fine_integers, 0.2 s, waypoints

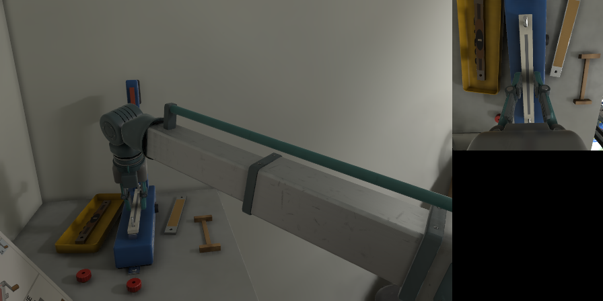R 650 -687 93, 0 -32 -95, -100 -1 0, 21. Base. Camera 556 68 458, -17 -94 -30, -98 18 -1
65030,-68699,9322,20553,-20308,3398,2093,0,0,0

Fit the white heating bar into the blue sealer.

65042,-68706,9076,20555,-20307,3402,911,-23,-2,0
